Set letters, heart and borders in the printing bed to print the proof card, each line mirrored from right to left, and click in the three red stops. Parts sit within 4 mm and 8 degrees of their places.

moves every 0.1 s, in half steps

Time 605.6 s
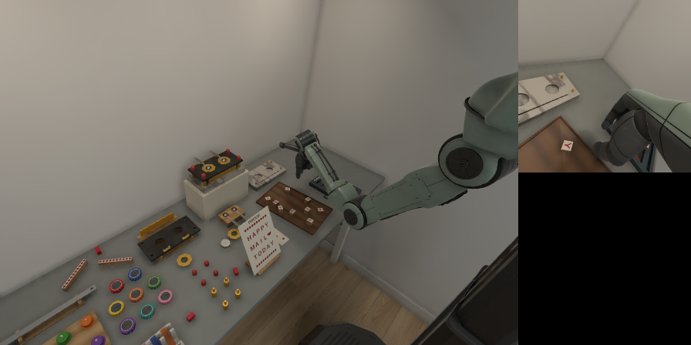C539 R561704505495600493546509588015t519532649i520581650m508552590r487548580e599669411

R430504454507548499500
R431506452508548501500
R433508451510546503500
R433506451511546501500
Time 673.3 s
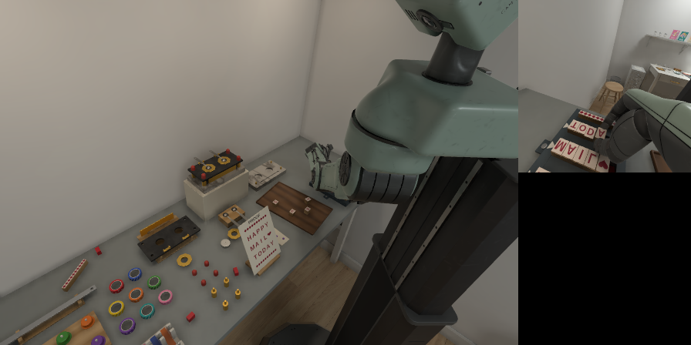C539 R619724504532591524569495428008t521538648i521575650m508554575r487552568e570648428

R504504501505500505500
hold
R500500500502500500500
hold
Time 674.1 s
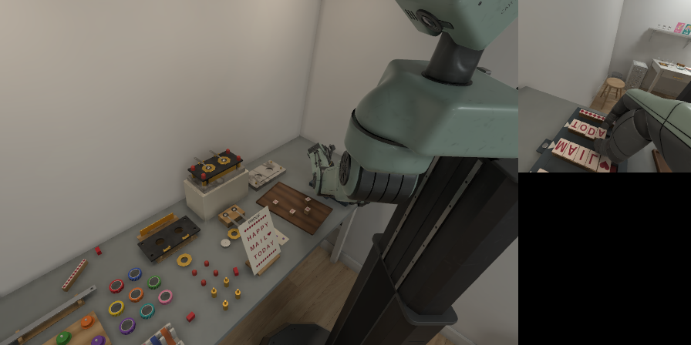C539 R619725504529592528569500428008t520538648i521576650m508554575r487552568e571650426

Ri501500500
Ri500501500
Rt501499500
Rt500498500i499502500
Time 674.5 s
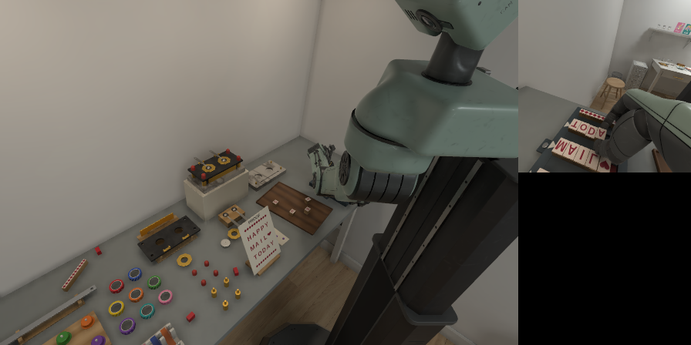C539 R619725504529592528569500428011t520536648i521578651m508554575r487552568e571650426

Rt500496500i499503500
Rt500497500m500500501r500500501
Ri500501500
hold
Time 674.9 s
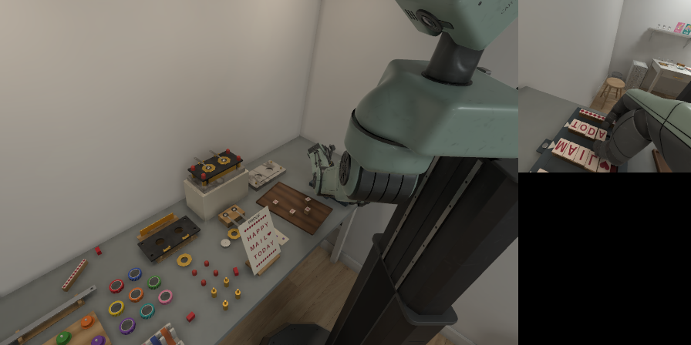C539 R619725504529592528569500428014t521534648i520580651m508554576r487552568e571650426

R500494500
R500476500
R496454499498498500500
R486436497494490500500m500499506r500498505
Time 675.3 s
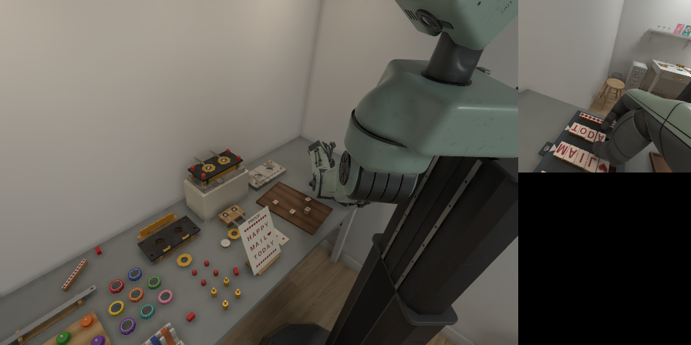C539 R619720504528592527570500428015t521533648i521580651m508554576r487552568e571652424

R477426494487480501500t499500500m500498509r500499506
R464444489481468503500r500499506
R450470485474456504500m500501504r500498505
R442492483472450503500i500500499m500500503r500498505
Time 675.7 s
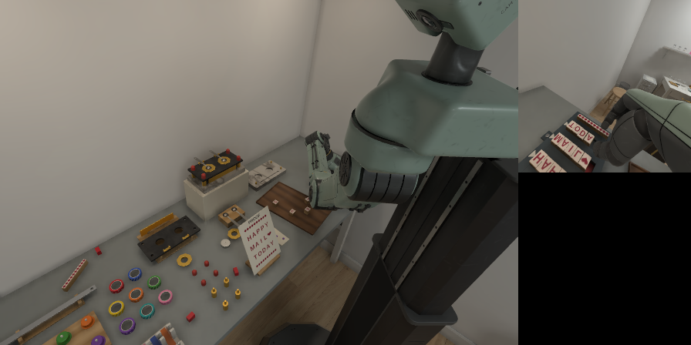C539 R611708502520596520585493447015t520532648i521580651m508553585r487550576e567658417

R440502483472450503500m500499504
R443506482474450504500m499500503
R441508481474448504500m499500502
R441508481474448504500
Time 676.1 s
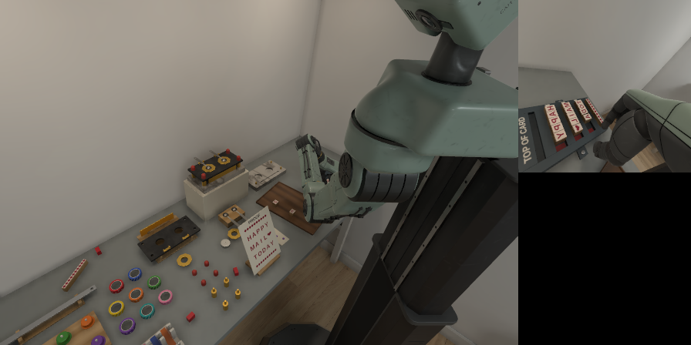C539 R599709498513599509597489480015t520532648i521580650m508552589r487549579e562665408

R441508481476448504500m500500501
R441508479476448504500
R439508479476448504500
R441508479478450505500
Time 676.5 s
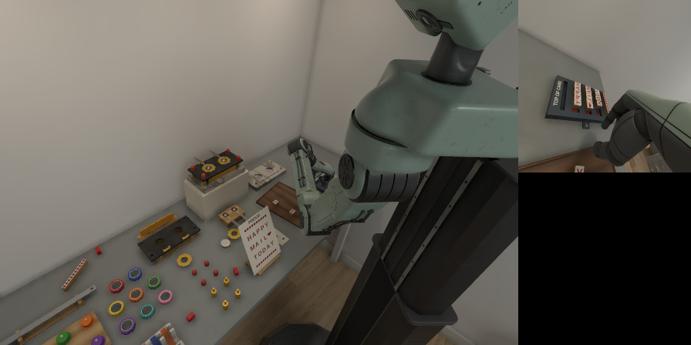C539 R584711492510599492596493527015t520532648i521580650m508552590r487549579e559670400

R448508479481452503500
R457506483485462502500
R470504488489474501500
R483502494493486502500
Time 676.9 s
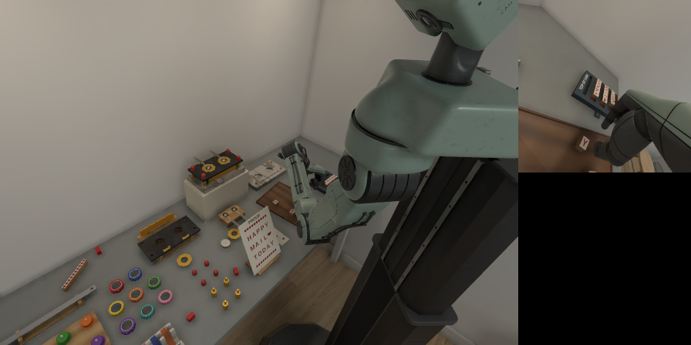C539 R575712488512598484584499554015t520532648i521580650m508552590r487549579e557673394

hold
R500500500
hold
hold
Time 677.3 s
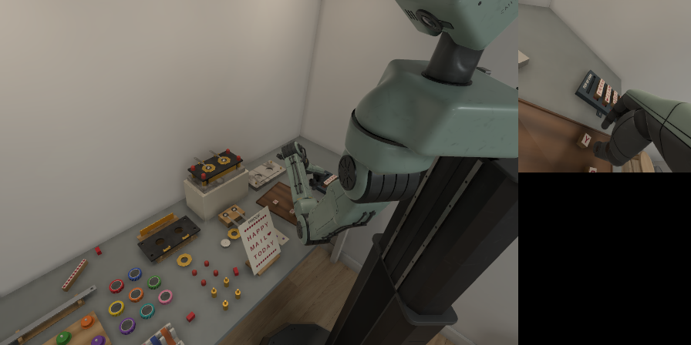C539 R574712488511598483583500556015t520532648i521580650m508552590r487549579e557673394

R500530500
R502558500
R502562500
R500550500
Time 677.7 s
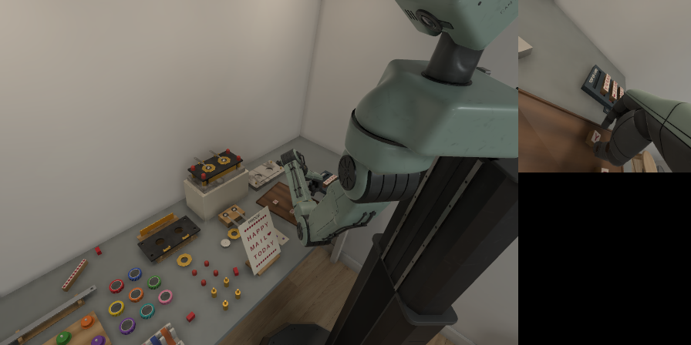C539 R574723488511598482583500555015t520532648i521580650m508552590r487549579e558673393

R499536498
R499520498
R500508500
hold
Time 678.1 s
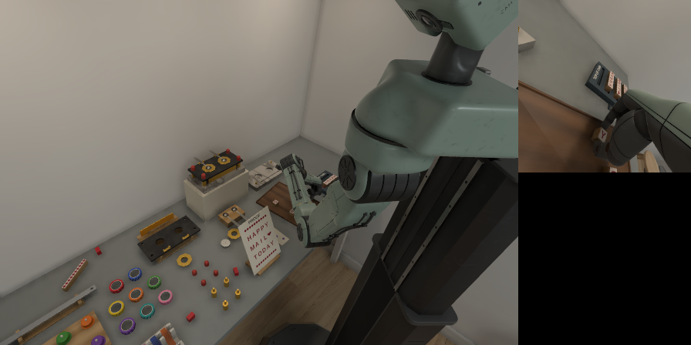C539 R574727488511598483583500556015t520532648i521580650m508552590r487549579e558674393

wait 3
R500500500t500502500i500498500
R500502500502498500500t500504500i500497500
Ri500497500
R500500500500500500500t500503500i500496500
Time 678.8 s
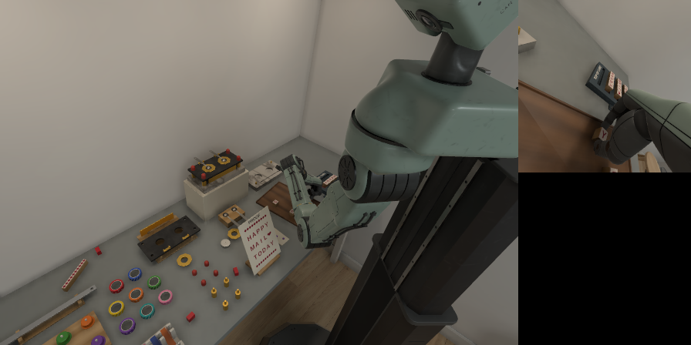C539 R574727488511598483583500556011t520535648i521578650m508552590r487549579e558674392

Rt500503500
Rt500499500i499500500
Rt500504499i500496499m500500499r500500499
R500496500t500510497i501491497m500500496r500500496
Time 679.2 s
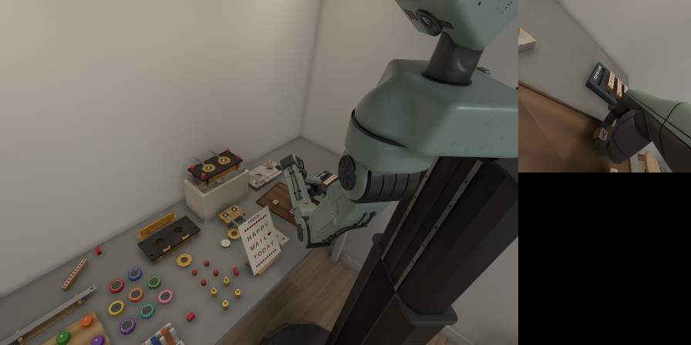C539 R574727488511598483583500556009t520536648i521577650m508552589r487549579e558674392

R500478500t501513496i502487496
R500456500m500500496r500500496
R500432500497490503500m500500496r500500497
R502420500492480506500t501512497m500500496r500500497
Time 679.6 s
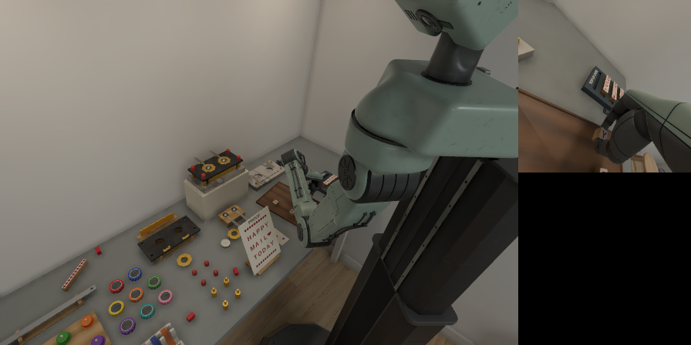C539 R574721488511598483582500557007t519538648i521575649m508552585r487549574e558674392

R503434503490468508500m500500496r500501497
R501456504487456511500m500500496r500501497
R501474504486450513500
R503482503486450513500m500500497r500501497
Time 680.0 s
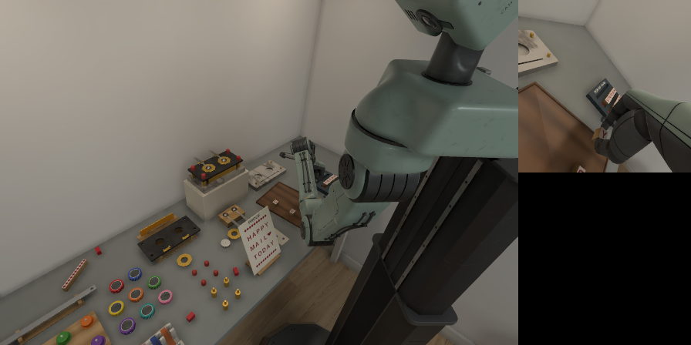C539 R574707489510597478559513580007t519538648i521575649m508553579r487550570e561673393

R502488500486450513500
R502488500488450514500m500501498r500501498
R502488499490450514500
R502490499493452513500
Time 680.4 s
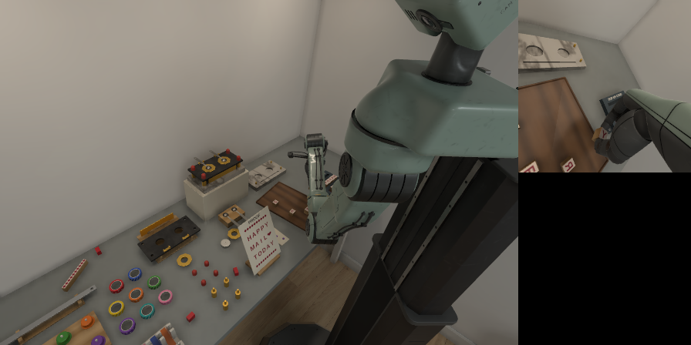C539 R575705489510596472523525594008t519538648i521576649m508553577r487551568e565673395

R500492498493460511500
R500494498494470507500
R500496500497484503500
R500498500500496502500
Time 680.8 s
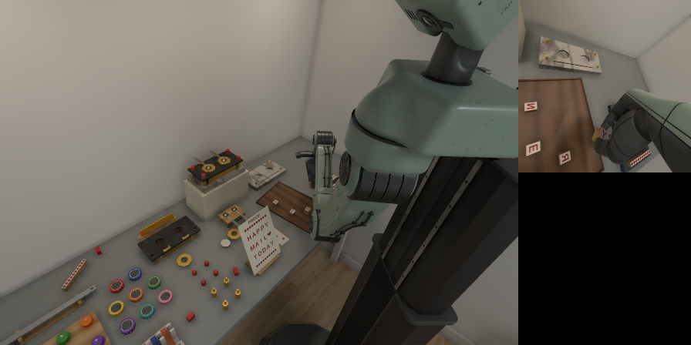C539 R575703488512595471499529596008t519538648i521576649m508554577r487551568e568672397

hold
hold
B499500499
B492500491
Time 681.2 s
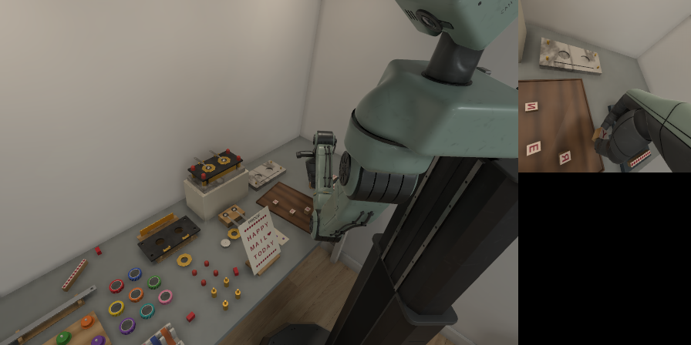C539 R575703488511595471499529596008t519538648i521576649m508554577r487551568e568672397

B480500477
R506500499 B469501465
R512500501 B467501461
R510500500 B473501469
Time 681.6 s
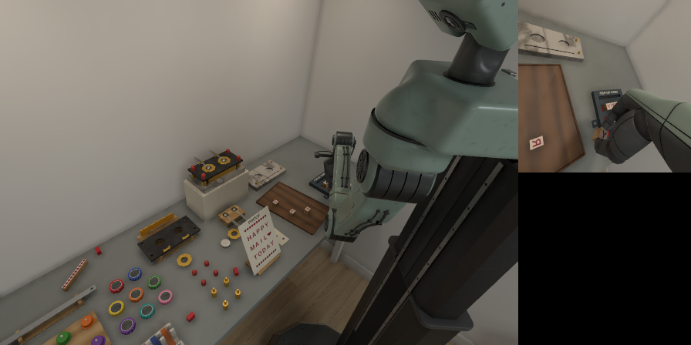C539 R599703489508595470508529595008t519538648i521576649m508554577r487551568e583672398

B487500484
R486500498
R484500500
hold
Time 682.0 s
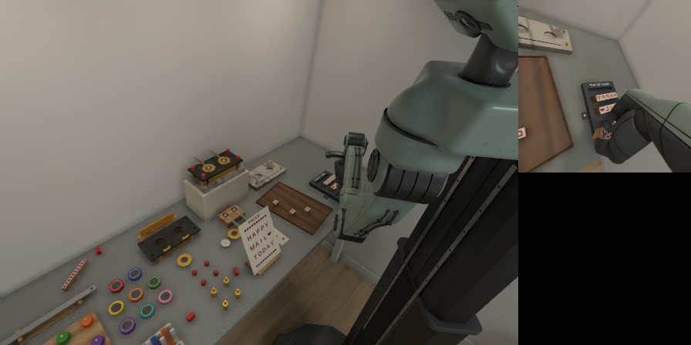C539 R605703488507595470511529595008t519538648i521576649m508554577r487551568e588672398

hold
hold
hold
hold
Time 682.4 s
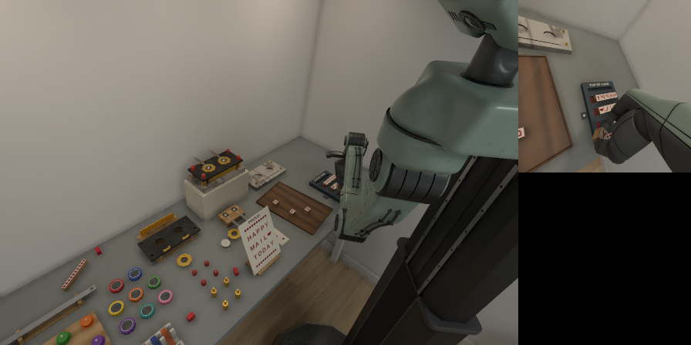C539 R606703488507595470511529595008t519538648i521576649m508554577r487551568e588672398

hold
hold
R507502505502488500500
R509504511504476501500t503512497m500501499r500501500
